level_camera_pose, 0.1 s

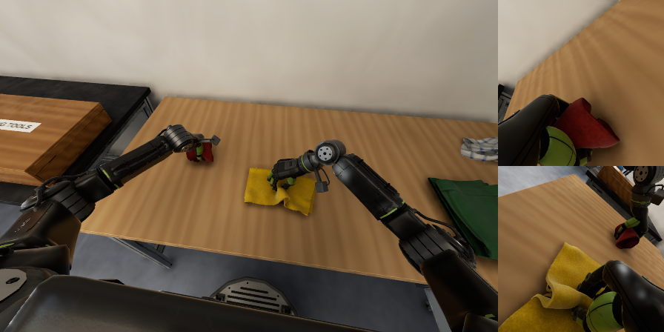R 111 571 354, -3 100 1, -98 -3 19, 6, tips 15 39 123, 21 60 125, 4 61 125, -13 58 122, -27 57 109. L -191 573 507, 0 100 1, 2 1 -100, 22, tips 15 -33 123, 21 -68 125, 4 -70 124, -13 -68 122, -28 -69 109. Base. Head 9 52. Camera 1390, 0 78 62, 100 0 0
R528643339497600501402497519006t500500500i500500500m500500500r500500500l500500500 L452643377500600501502501400022t500500500i500500500m500500500r500500500l500500500 B500500500 E500500

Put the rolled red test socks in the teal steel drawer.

R528643338498600501402498519000t503526488i499483494m500491497r500498499l500499500 L452643377500600501502501400025t500504502i500500501m500500501r500502500l500503500
